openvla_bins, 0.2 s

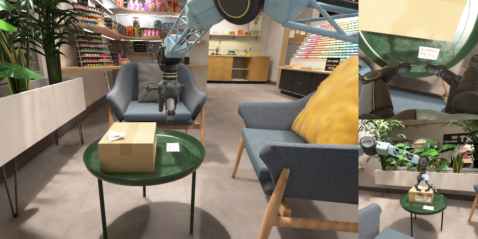R -44 0 937, -2 95 30, -14 -30 94, 33, tips 0 -29 158, 30 125 157, 0 27 160, -30 124 158. Camera 815, 2 -96 -28

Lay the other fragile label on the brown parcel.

140 152 145 124 126 128 55 128 128 128 128 128 128 128 128 128 128 128 128
